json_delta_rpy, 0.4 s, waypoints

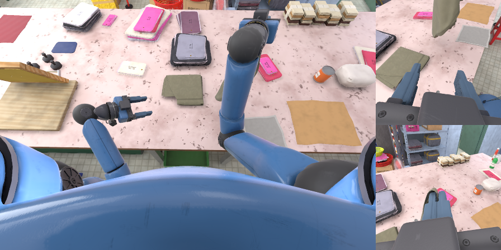R 582 -240 673, 82 -49 -28, -44 -87 24, 3. L 436 181 407, 42 -78 -45, -91 -37 -21, 60. Base. Head 0 66. Camera 90 0 983, 41 0 -91, 0 -100 0

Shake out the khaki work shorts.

{"right": {"position": {"x": -2.2, "y": -1.3, "z": 1.9}, "rotation": {"roll": 0.0, "pitch": -0.4, "yaw": -2.2}, "grip": 0.02}, "left": {"position": {"x": -0.3, "y": 0.1, "z": 0.4}, "rotation": {"roll": 0.0, "pitch": 0.0, "yaw": 0.1}}, "base": {"forward": 0.2, "left": -0.2, "turn_left": -0.1}}
